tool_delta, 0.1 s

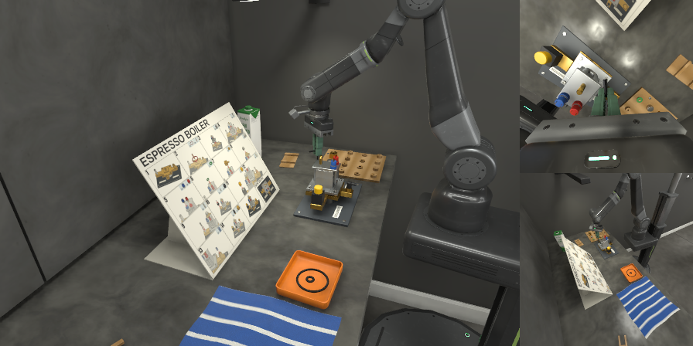R 175 504 1107, 0 100 0, -37 0 93, 4. Base. Camera 664, -2 46 89, 100 4 0

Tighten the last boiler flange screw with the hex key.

R500500501499500456496
